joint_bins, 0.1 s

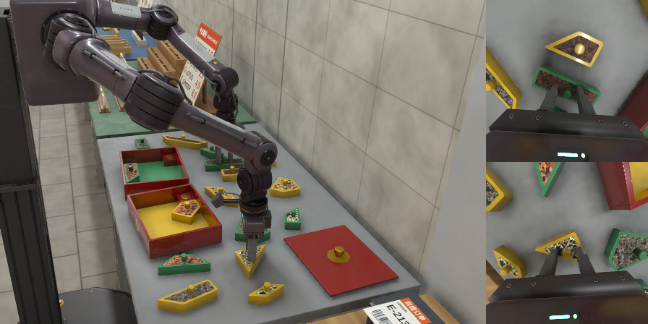R joints 71 65 -103 80 -58 -3 120, 446 -437 41, 0 0 -100, 27 96 0, 36. L joints 82 10 -122 62 -56 8 -113, 543 93 40, 0 0 -100, -98 -19 0, 36. Torso joints 829. Base. Camera 62 -1381 795, 31 84 -44, 94 -33 4

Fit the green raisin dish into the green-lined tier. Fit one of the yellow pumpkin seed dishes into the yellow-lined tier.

128 128 128 128 128 128 128 0 128 128 128 128 128 128 128 0 128 128 128 128
